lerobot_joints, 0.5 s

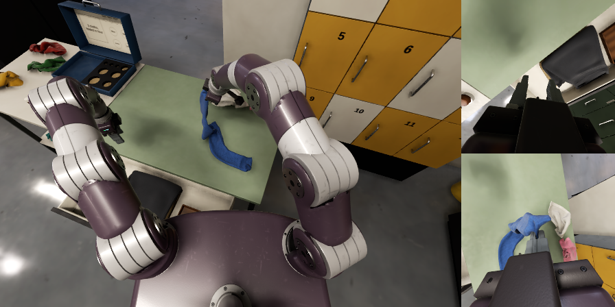R joints -25 40 20 69 1 16 -50, 619 74 426, 51 24 -83, 84 -34 42, 4. L joints 32 59 8 67 1 46 -103, 501 463 315, 1 0 -100, -94 -34 -1, 40. Torso joints 839. Base. Head 0 60. Camera 10 3 1025, 50 0 -87, 0 -100 0
{"right_j1.pos": -25.0, "right_j2.pos": 40.3, "right_j3.pos": 20.4, "right_j4.pos": 68.8, "right_j5.pos": 1.3, "right_j6.pos": 16.1, "right_j7.pos": -49.7, "right_grip.pos": 4, "left_j1.pos": 32.1, "left_j2.pos": 58.6, "left_j3.pos": 8.3, "left_j4.pos": 66.8, "left_j5.pos": 0.8, "left_j6.pos": 45.7, "left_j7.pos": -103.0, "left_grip.pos": 42, "t1.pos": 838.6, "forward.pos": 0.0, "left.pos": 0.0, "turn_left.pos": 0.0, "pan.pos": -0.1, "tilt.pos": 60.0}

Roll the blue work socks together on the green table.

{"right_j1.pos": -23.8, "right_j2.pos": 40.4, "right_j3.pos": 23.1, "right_j4.pos": 71.0, "right_j5.pos": 7.2, "right_j6.pos": 18.1, "right_j7.pos": -74.0, "right_grip.pos": 0, "left_j1.pos": 32.2, "left_j2.pos": 58.6, "left_j3.pos": 8.3, "left_j4.pos": 66.9, "left_j5.pos": 0.8, "left_j6.pos": 45.6, "left_j7.pos": -103.0, "left_grip.pos": 42, "t1.pos": 838.6, "forward.pos": -0.1, "left.pos": 0.0, "turn_left.pos": 0.0, "pan.pos": -0.1, "tilt.pos": 60.0}
